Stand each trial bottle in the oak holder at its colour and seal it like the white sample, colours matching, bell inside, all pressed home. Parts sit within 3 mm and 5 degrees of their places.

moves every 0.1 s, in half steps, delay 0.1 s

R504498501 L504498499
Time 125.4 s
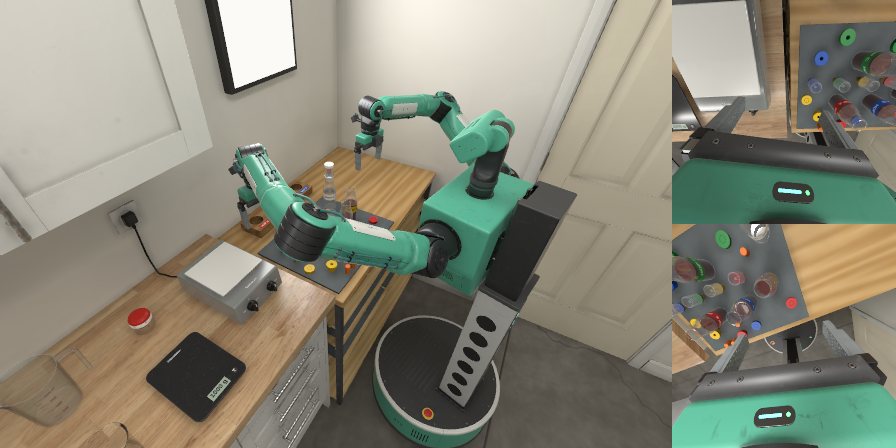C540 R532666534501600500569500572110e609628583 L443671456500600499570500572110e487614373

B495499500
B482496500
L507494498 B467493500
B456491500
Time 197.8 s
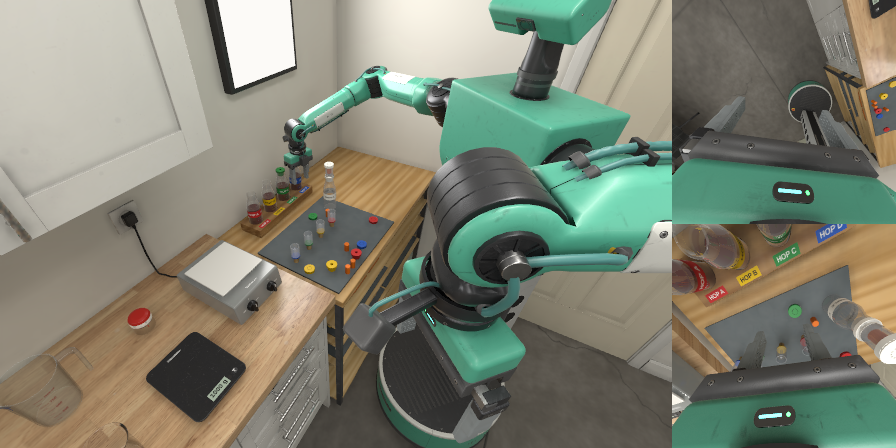C540 R465690538500600500570500571056e541603582 L528595292501600500470500595110e621538291

R573524419500514500500
R573526419500514500500
R571528421498512499500
R570528422498512499500
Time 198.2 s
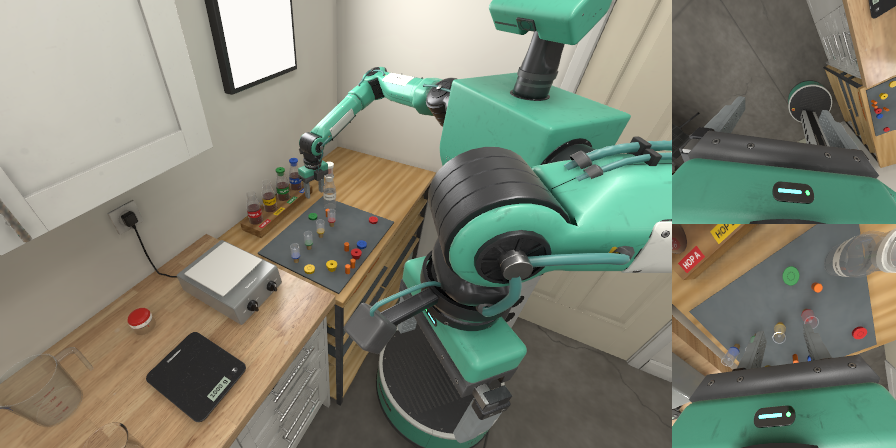C540 R483696518500600500578500563056e541605582 L528595292501600500470500595110e621538291

R570530422500512500500e477522485
R571532421500512500500
R568532422500512500500
R570536424498510499500
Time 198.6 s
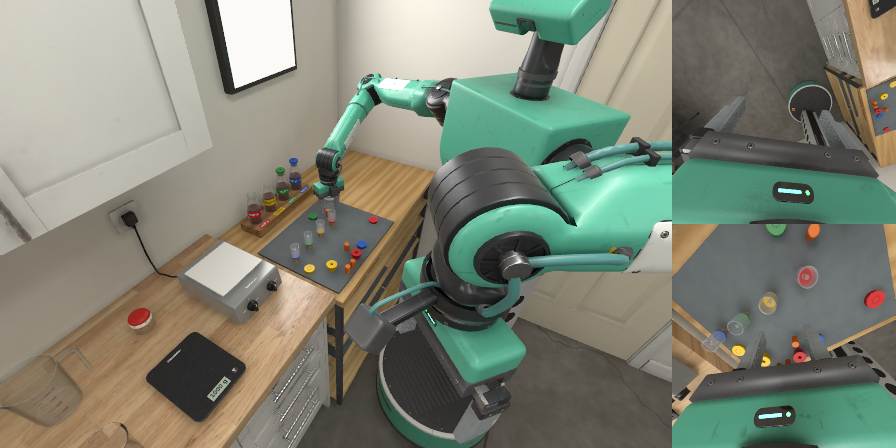C540 R496702503500600500583500556056e538609579 L528595292501600500470500595110e621538291

R570538424498508499500
R567542426500506500500
R564546429500504500500
R561552434
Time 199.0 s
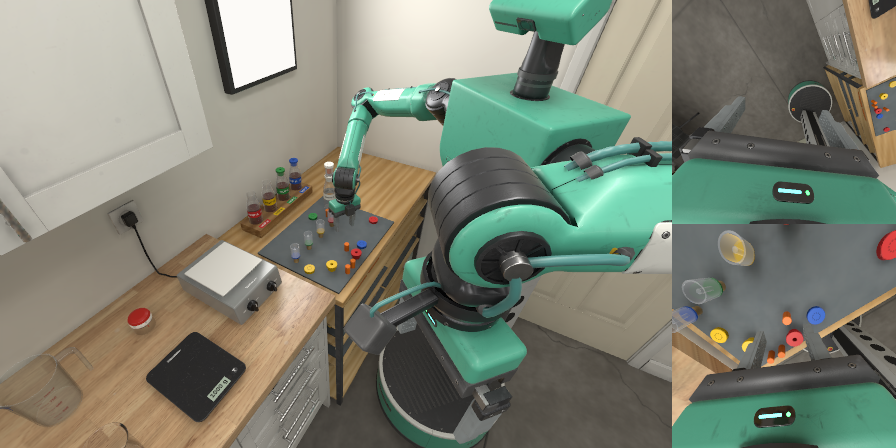C540 R511711487500600500586500551056e532621573 L528595292501600500470500595110e622538291

R554554443
R538550461
R520540481
R508522494
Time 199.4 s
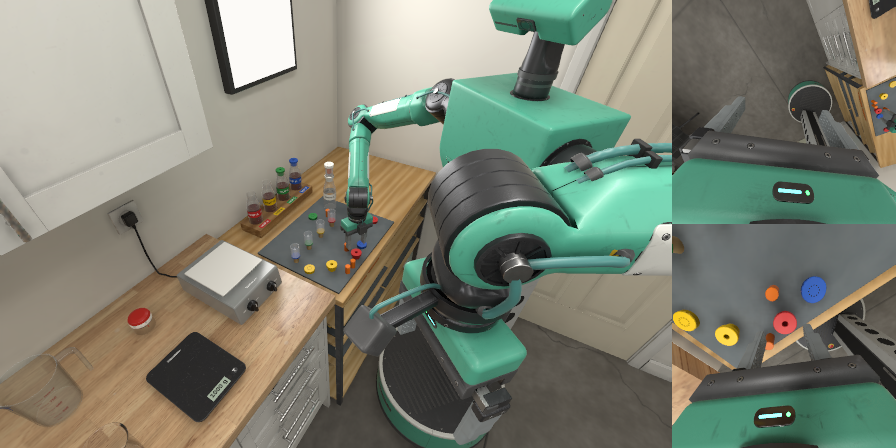C540 R520722476500600500586500551056e529634564 L528595292501600500470500595110e622538291

hold
hold
hold
hold
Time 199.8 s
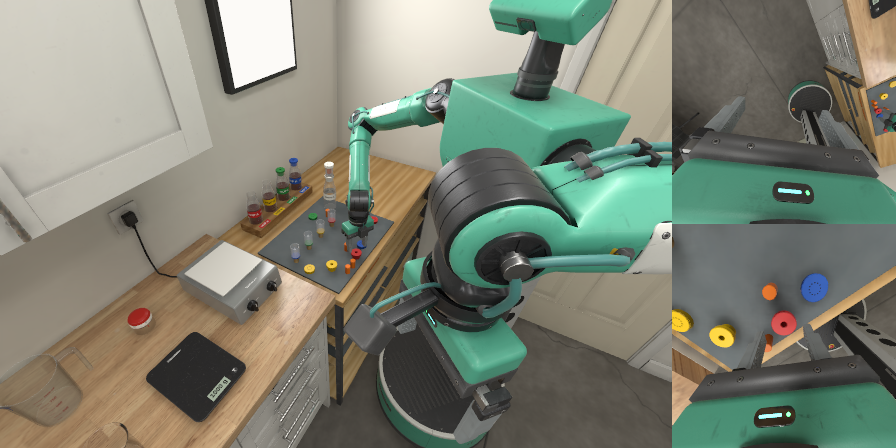C540 R521724476500600500586500551056e529636563 L528595292501600500470500595110e622538291

hold
R501498502
R501498504
hold
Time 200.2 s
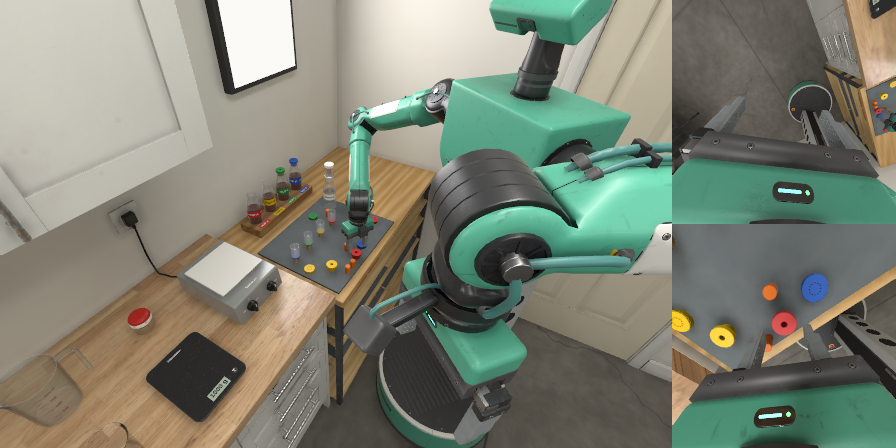C540 R521724476500600500586500551056e529636563 L528595292501600500470500595110e622538291

hold
hold
R501518502
R501536502
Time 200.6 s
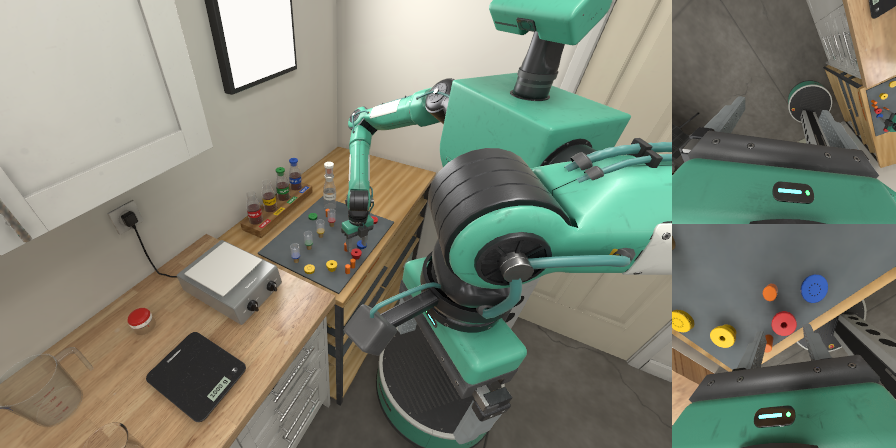C540 R520725476500600500586500551056e529636563 L528595292501600500470500595110e622538291

R501538502
R503532503
R501518502
hold
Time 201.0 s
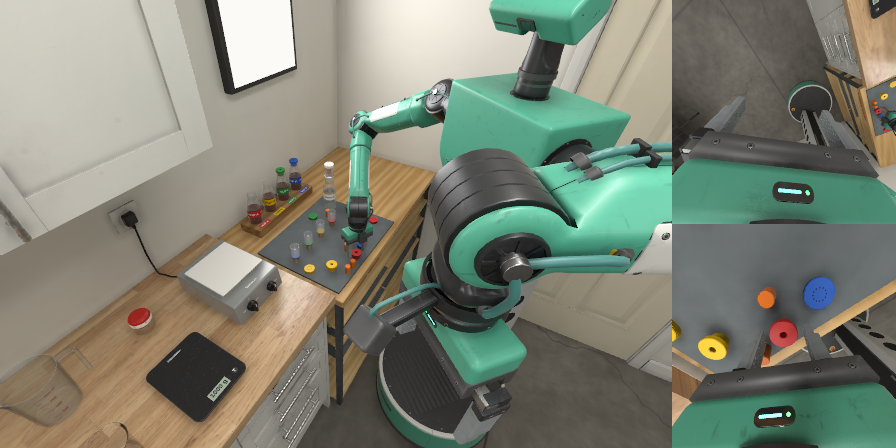C540 R521733477500600500586500551056e529639562 L528595292501600500470500595110e622538291

hold
R502498501
R502498501500500500460
R502498501500500500460
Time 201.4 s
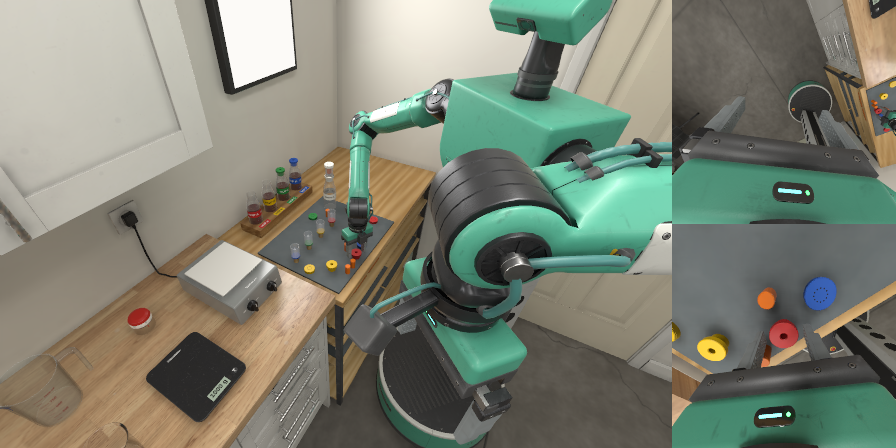C540 R521733476500600500586500551056e529639561 L528595292501600500470500595110e622538291

R502498501500500500460
R502500501500500500490
R501496502500500500490
R497478503500500500490
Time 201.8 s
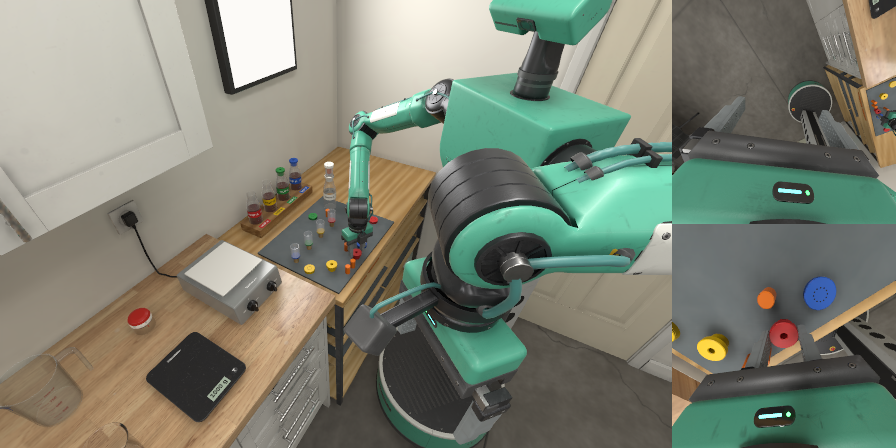C540 R521733476500600500586500551040e529640561 L528595292501600500470500595110e622538291

R490458505
R471440514e489458516
R451432525
R432434534500498500500
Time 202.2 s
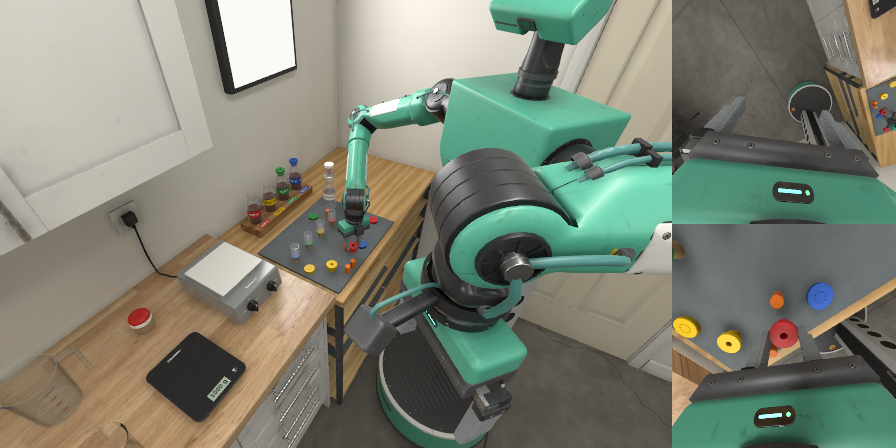C540 R514721479500600500586500551040e528631565 L528595292501600500470500595110e622538291

R424440538500494500500
R420442539500492500500
R418446539500492500500
R417450541500490500500
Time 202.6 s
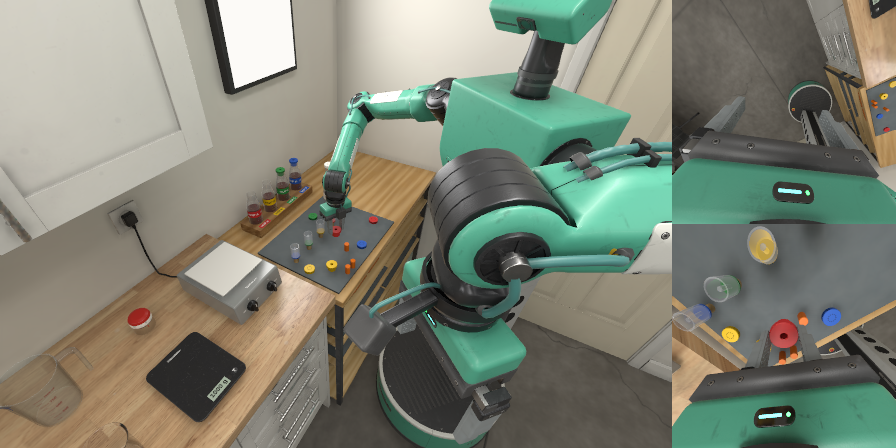C540 R499710487500600500584500555040e528623569 L528595292501600500470500595110e622538291

R415452542500488500500
R415454542502488501500
R413454541501488502500
R415456542499488502500
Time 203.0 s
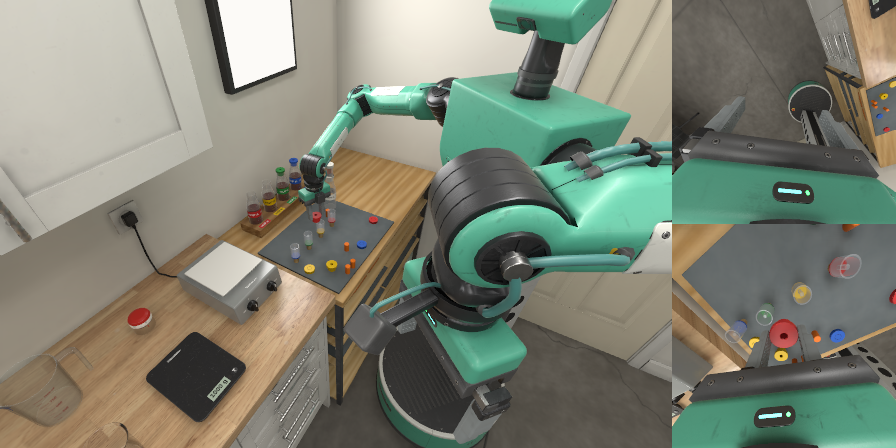C540 R479700495501600500578500562040e527617571 L528595292501600500470500595110e622538291

R413458541500486500500
R412458543502486501500
R413460541502488501500
R411462543500488500500
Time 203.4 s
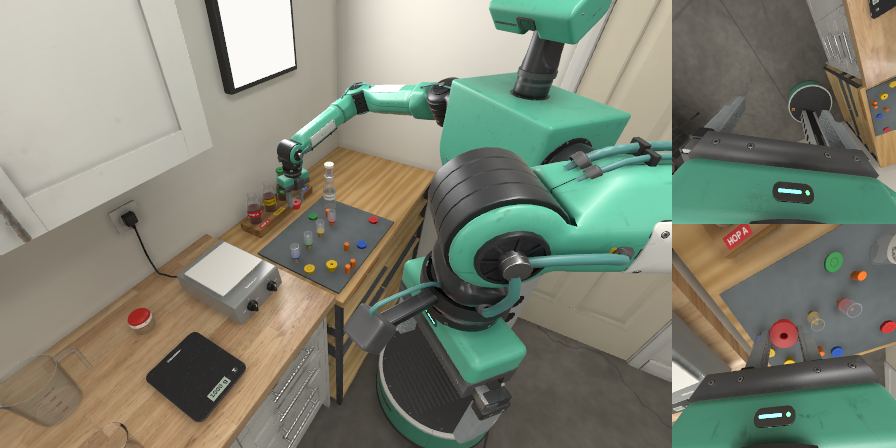C540 R460691505500600500572500570040e525614569 L528595292501600500470500595110e622538291

R413464541499490502500
R413464541501490502500
R411468543501492502500
R409472542500494500500
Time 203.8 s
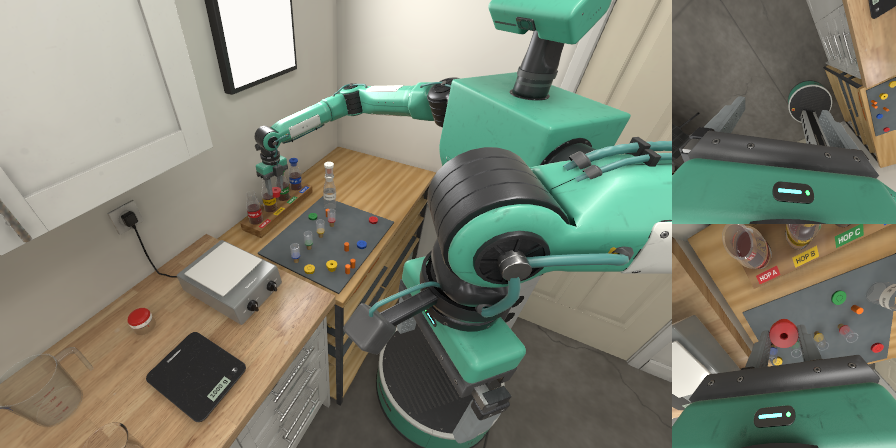C540 R437683515500600500565500576040e517614562 L528595292501600500470500595110e622538291

R411476543
R412486543501498502500
R420498539
R445514526
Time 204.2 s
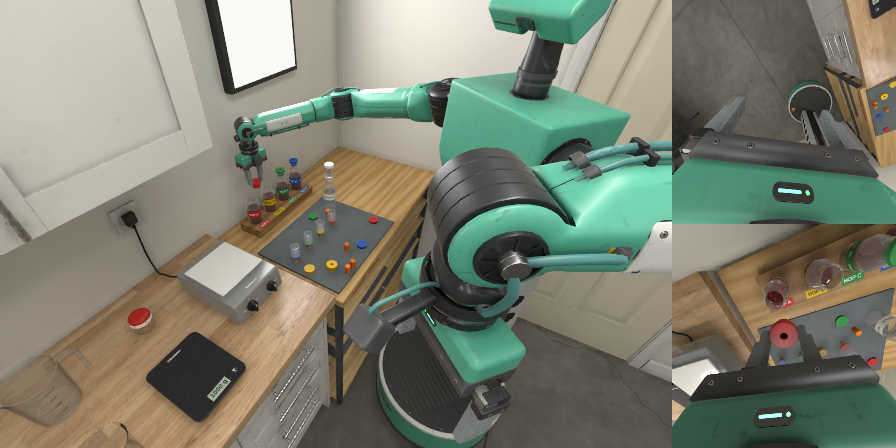C540 R420680523501600499564500577040e509614554 L528595292501600500470500595110e622538291

R471524514
R492518506
R501504502
hold
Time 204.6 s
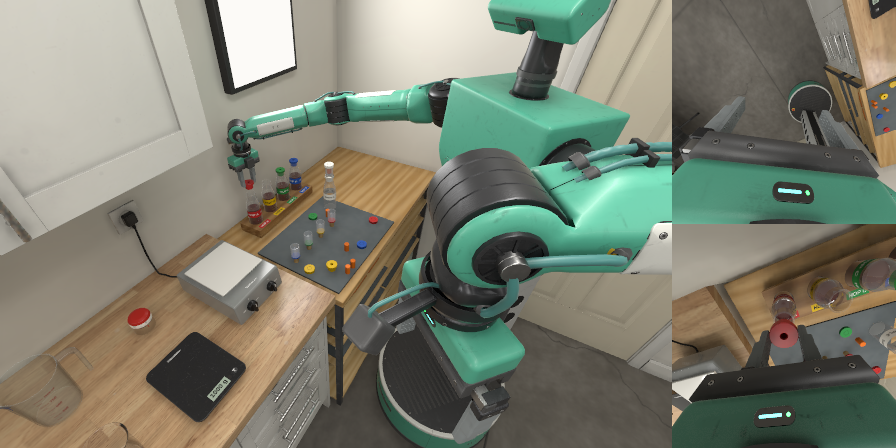C540 R413684525500600500564500577040e504615546 L528595292501600500470500595110e622538291

hold
hold
hold
R502498499
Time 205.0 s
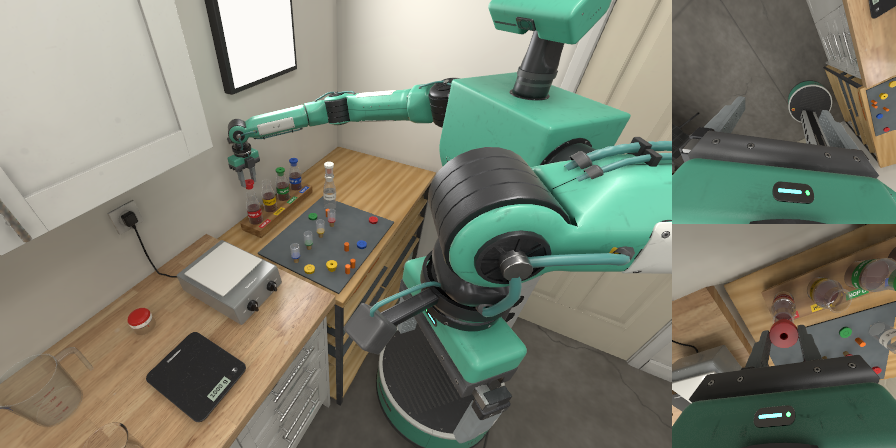C540 R413684526500600500564500577040e504615546 L528595292501600500470500595110e622538291

R503498497
hold
hold
hold
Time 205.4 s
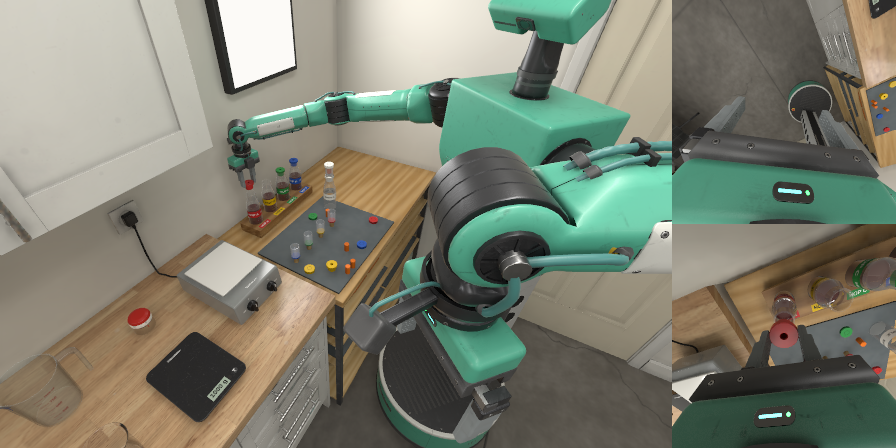C540 R413684525500600500564500577040e504615546 L528595292501600500470500595110e622538291

R502514501
R502528501
R504530501
R502524501
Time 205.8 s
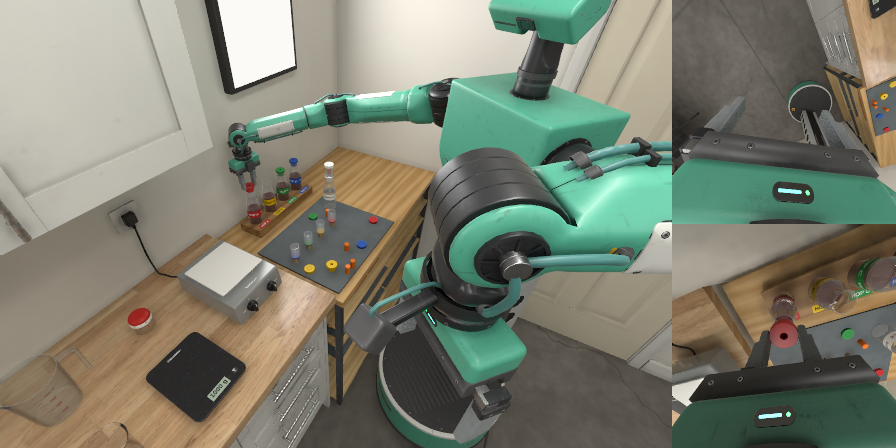C540 R413689525500600500564500577040e504617545 L528595292501600500470500595110e622538291

R502520499
R504518499
R504518501
R502518501
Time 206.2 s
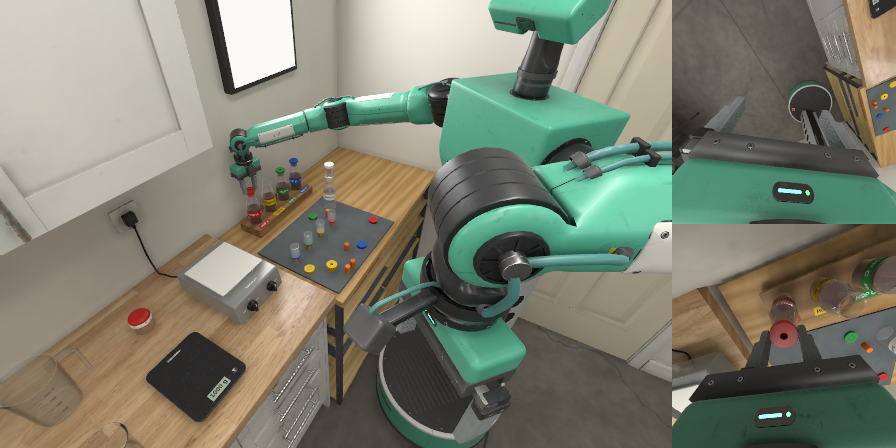C540 R414693525500600500564500577040e504619544 L528595292501600500470500595110e622538291

R502518501
R504518501
R504518501
hold
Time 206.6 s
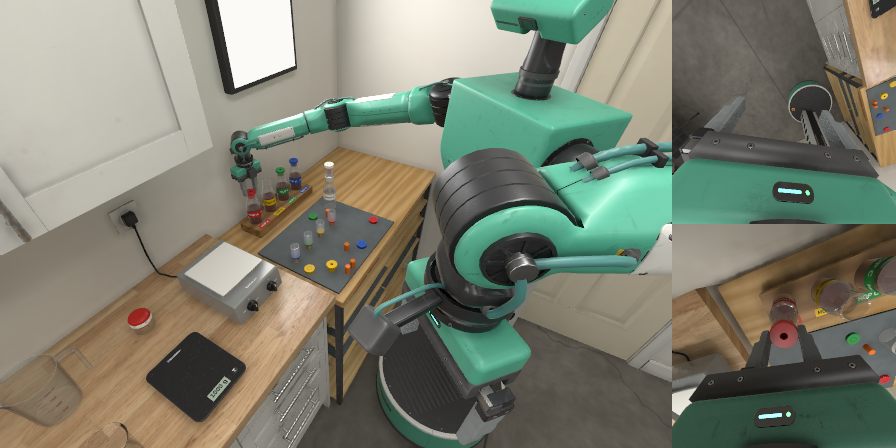C540 R414694525499600500564500577040e503620543 L529595292501600500470500595110e622538291

R502508501
R502498501
R502486501
R504478501
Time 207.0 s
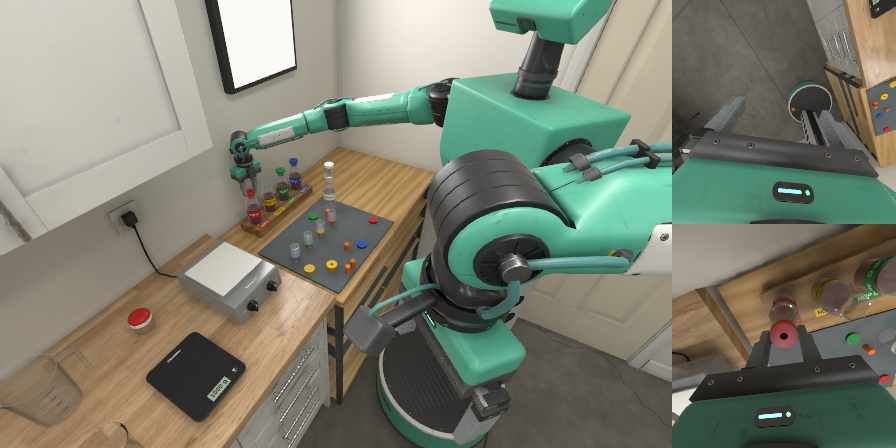C540 R413694525500600500564500577040e504620543 L528595292501600500470500595110e621538291

R506476502
R506484500
hold
hold
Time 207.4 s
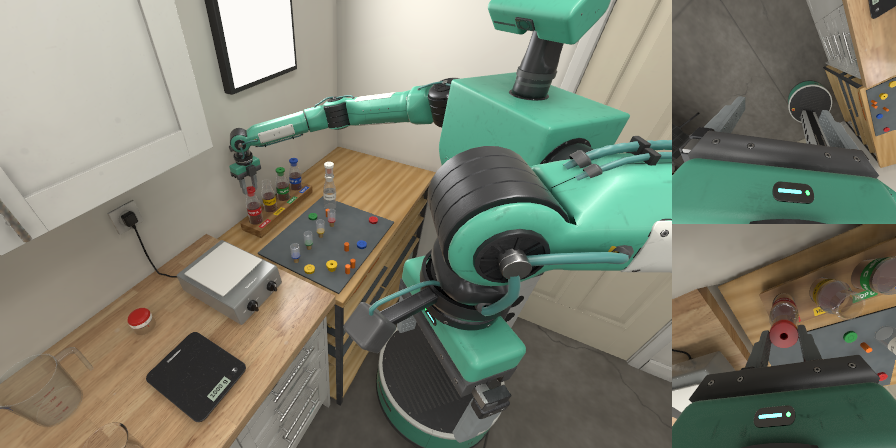C540 R414692525500600500564500577040e504619544 L528595292501600500470500595110e622538291

R501494498
hold
R504492501
hold
